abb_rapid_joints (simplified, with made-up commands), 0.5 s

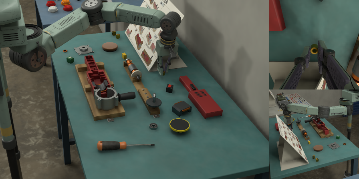R joints -36 103 88 82 82 99 44, 799 -33 45, 0 14 -99, -100 1 0, 15. Torso joints 618. Base. Camera 178 -1494 974, 26 79 -55, 95 -30 3
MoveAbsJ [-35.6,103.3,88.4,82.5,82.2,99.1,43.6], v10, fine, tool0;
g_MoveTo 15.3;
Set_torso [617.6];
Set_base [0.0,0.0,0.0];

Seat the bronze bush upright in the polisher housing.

MoveAbsJ [-39.7,107.2,81.3,99.2,74.1,100.6,28.7], v300, fine, tool0;
g_MoveTo 6.7;
